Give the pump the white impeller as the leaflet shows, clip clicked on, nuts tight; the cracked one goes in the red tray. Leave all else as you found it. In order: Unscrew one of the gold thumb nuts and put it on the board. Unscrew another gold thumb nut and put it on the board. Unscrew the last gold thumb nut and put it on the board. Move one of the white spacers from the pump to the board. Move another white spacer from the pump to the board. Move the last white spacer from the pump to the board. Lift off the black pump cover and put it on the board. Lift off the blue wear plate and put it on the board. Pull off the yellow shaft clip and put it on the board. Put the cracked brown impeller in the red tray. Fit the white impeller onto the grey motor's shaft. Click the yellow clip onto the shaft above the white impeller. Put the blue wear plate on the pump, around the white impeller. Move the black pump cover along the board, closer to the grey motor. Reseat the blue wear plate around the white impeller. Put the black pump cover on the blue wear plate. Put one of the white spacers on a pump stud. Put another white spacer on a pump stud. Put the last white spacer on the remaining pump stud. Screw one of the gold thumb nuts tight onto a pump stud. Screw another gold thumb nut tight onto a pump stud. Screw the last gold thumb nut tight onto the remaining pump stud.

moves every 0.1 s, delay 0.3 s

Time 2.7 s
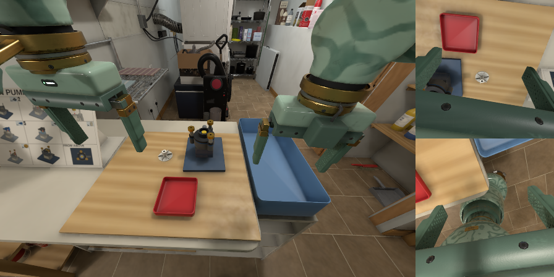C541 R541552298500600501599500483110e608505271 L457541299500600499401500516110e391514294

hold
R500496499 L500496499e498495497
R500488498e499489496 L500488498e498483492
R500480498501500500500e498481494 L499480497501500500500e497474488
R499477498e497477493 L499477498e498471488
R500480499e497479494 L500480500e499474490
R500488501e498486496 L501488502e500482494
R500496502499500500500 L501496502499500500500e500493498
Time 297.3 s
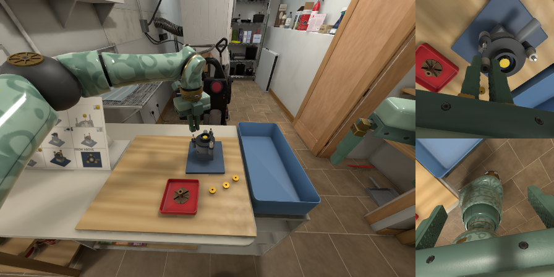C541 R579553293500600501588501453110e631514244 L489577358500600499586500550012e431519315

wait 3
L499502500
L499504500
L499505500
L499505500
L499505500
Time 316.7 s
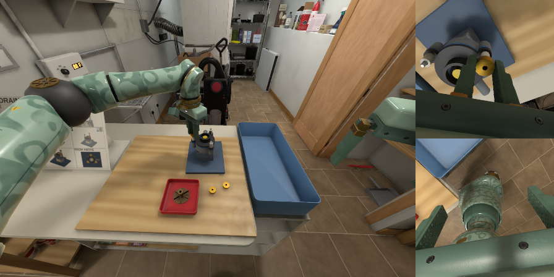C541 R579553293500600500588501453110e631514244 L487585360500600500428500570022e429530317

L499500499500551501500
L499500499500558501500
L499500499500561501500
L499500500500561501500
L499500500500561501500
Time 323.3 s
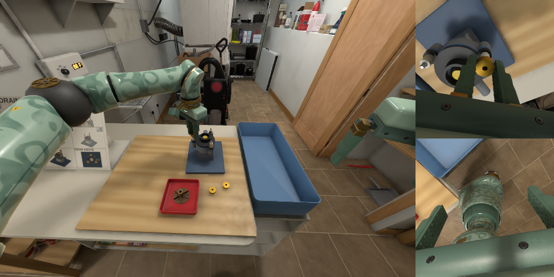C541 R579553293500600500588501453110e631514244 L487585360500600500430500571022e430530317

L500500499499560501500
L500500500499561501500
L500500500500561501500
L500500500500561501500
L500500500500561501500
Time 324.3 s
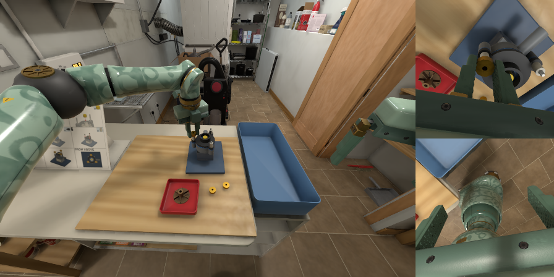C541 R579553293500600500588501453110e631514244 L487585359500600500596500527022e430524316

L500499500500561501500
L500499500500561501500
L500499500500561501500
L500499500500561501500
L500499500500561501500
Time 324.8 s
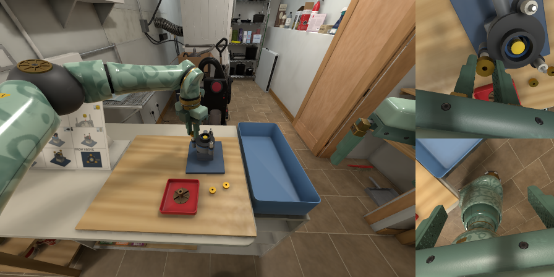C541 R579552293500600500588501453110e631514244 L487585359500600499566499425022e431521316

L500499500500561501500
L500499500500561501500
L500499500500561501500
L500499500500561501500
L500499500500559501500
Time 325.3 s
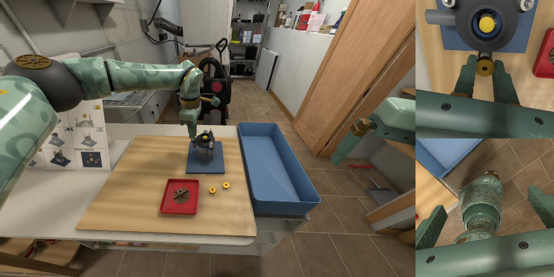C541 R579552293500600500588501453110e631514244 L487585359500600500471500404022e431520315

L500499499500551501500
L500499499500540501500
L500499499500523501500
L500499499500509501500
hold
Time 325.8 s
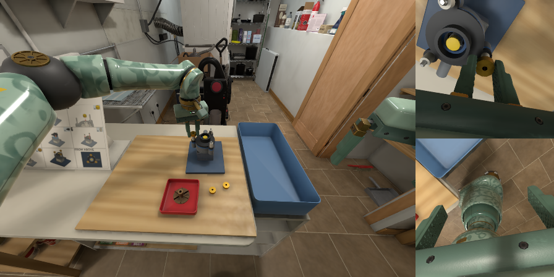C541 R579553293500600500588501453110e631514244 L487585359501600500402501479022e431519315

hold
hold
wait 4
L501499499500500501510
L501499499500500501509
hold
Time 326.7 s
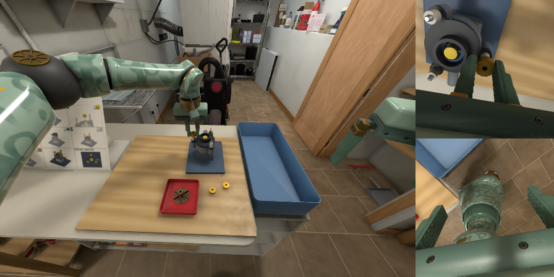C541 R579553293500600500588501453110e631514244 L487585359500600500400500500022e432519315

hold
L499499500500491500500
L499499499500477499500
L500500499500461499500
L500500500500448499500
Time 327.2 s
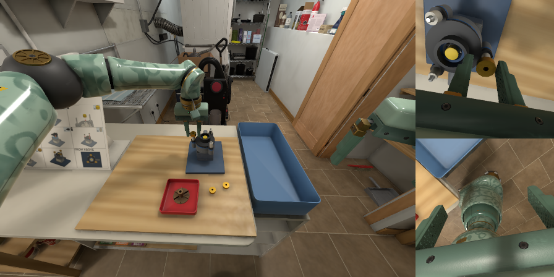C541 R579553293500600500588501453110e631514244 L488585359500600500400500498031e432518315

L500499500501442500500
L499499499501440500500
L500500499501439499500
L500500500500439499500
L500500499500439499500
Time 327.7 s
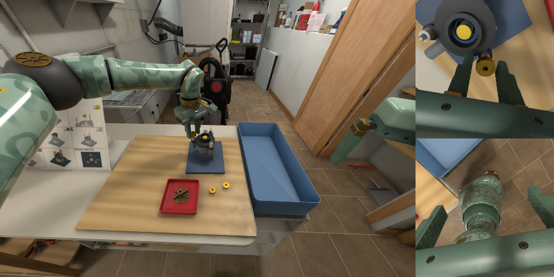C541 R579553293500600500588501453110e631514244 L487585359499600500443500418031e432519315

L500500499501439499500
L500499499501439499500
L500499500500439499500
L500500500500439500500
L500500499501439500500
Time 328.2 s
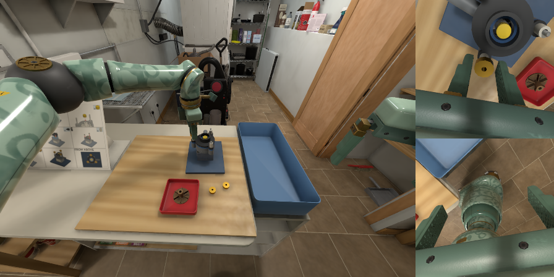C541 R579553293500600500588501453110e631514244 L488585359500600500550500413031e431521316

L500499499501439499500
L499499499500439499500
L499499500500439499500
L500500500500439500500
L500500499501439500500
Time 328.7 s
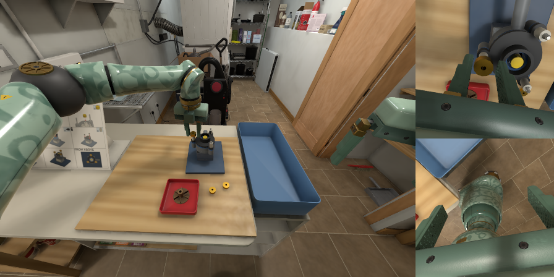C541 R579553293500600500588501453110e631514244 L488585359500600500600500497031e430523316

L500500499501439500500
L500499499500439499500
L500499499500439499500
L500500500500439499500
L500500500501439500500
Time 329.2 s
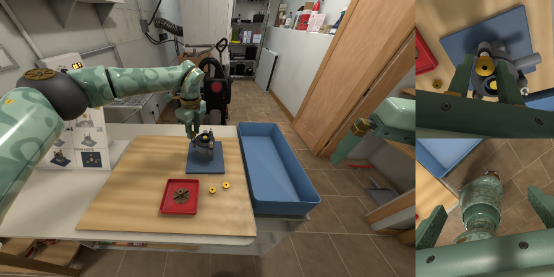C541 R579553293500600500588501453110e631514244 L488585359500600500536500593031e430526316

L500500499500445500500
L500500499500454499500e499501500
L500499499500468499487
L500499499500485500500
hold
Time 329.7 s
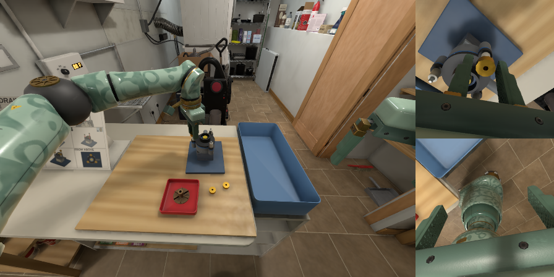C541 R579553293500600500588501453110e631514244 L488585359500600500445500583031e430529317

hold
L500499499500509500495
L500499499500524500500
L500499499500539500500
L500499499500552501500
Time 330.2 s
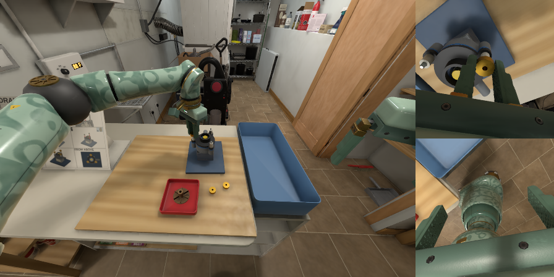C541 R579552293500600500588501453110e631514244 L487585359500600500432500573022e430528317

L500499499500559501500
L500499499500560501500
L500499499500560501500
L500499499500561501500
L500499499500561501500
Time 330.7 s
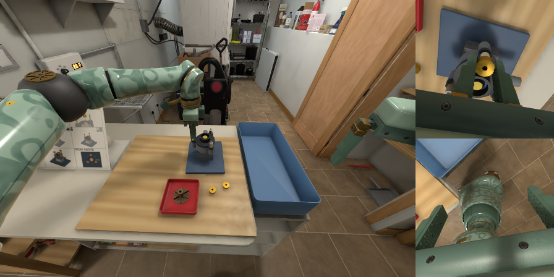C541 R579552293500600500588501453110e631514244 L487585359500600500507500600022e430527316

L500499500500561501500
L500499500500561501500
L500499500500561501500
L500499500500561502500
L500499500500561502500
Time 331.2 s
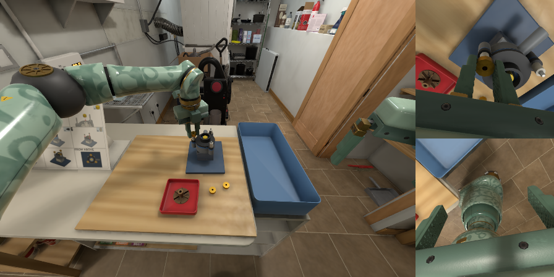C541 R579552293500600500588501453110e631514244 L487585359501600500593500538022e430524316

L501499500500561501500
L501499500500561501500
L501499500500561501500
L501499500500561501500
L501499500500562500500
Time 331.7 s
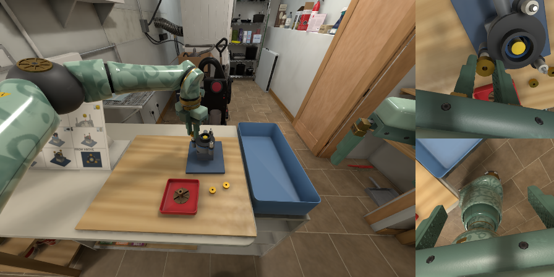C541 R579552293500600500588501453110e631514244 L487585359500600500574500433022e431522316

L501499500500562500500
L501499499500561501500
L501499499500561501500
L501499499499561501500
L501499499499561501500
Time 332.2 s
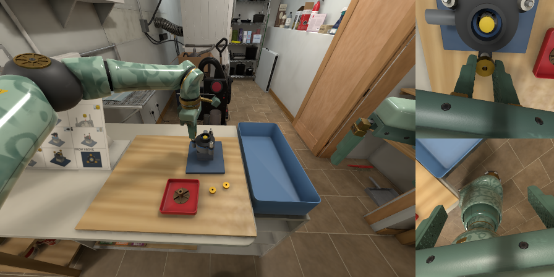C541 R579552293500600500588501453110e631514244 L487585359500600500461500408022e431520315

L501499499499556501500
L501499499500547501500
L501499499500532501500
L501499499500515501500
hold
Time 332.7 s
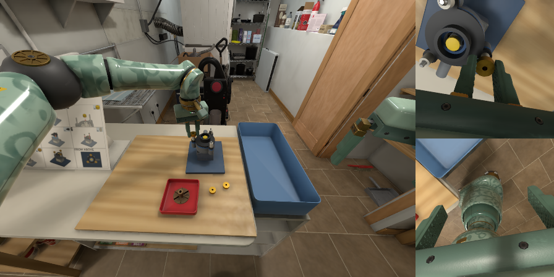C541 R579552293500600500588501453110e631514244 L487585359500600500402500479022e432519315

hold
L501499499500499500510
L500499499500499500509
L500499499500497500500
L499499499500485500500
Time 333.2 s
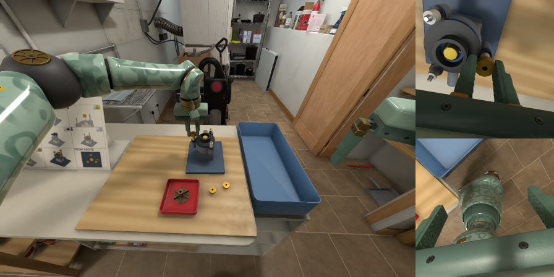C541 R579552293500600500588501453110e631514244 L488585359500600500400500500032e432518315

L499499499500471500500
L500499500500457500500
L500499500500448500500
L500500499501444499500
L499500499501443499500
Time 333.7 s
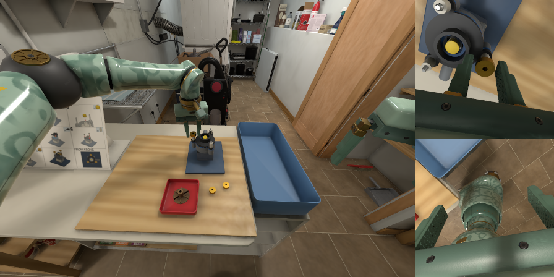C541 R579552293500600500588501453110e631514244 L487585359500600500408500462031e432519315

L499500500500443499500
L500499500500443499500
L501499499501444500500
L500500499501444500500
L500500499501443499500
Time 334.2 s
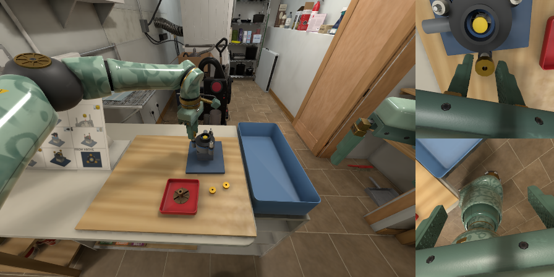C541 R579552293500600500588501453110e631514244 L487585359500600499487499401031e431520315

L500499500500443499500
L500499500500443499500
L500500499500443500500
L500500499501443500500
L500499499501443499500
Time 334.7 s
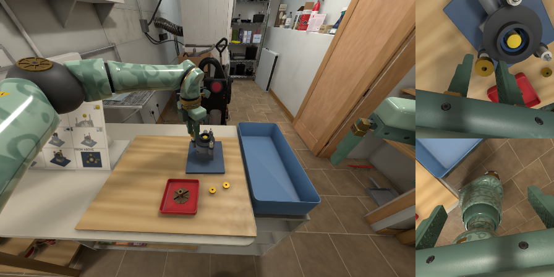C541 R579552293500600500588501453110e631514244 L488585359500600500579500439031e431522316

L499499499501443499500
L499500500500443500500
L500500500500444500500
L500500499500444499500
L500499499501443499500
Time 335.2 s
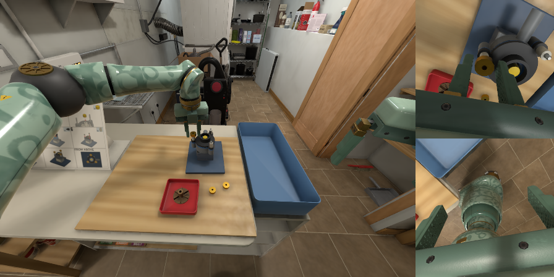C541 R579552293500600500588501453110e631514244 L487585359500600500596500528031e430523316

L500499499501444500500
L500500500500452500500
L500500500500463499482
L500500499500479499500
L500499499500492500500
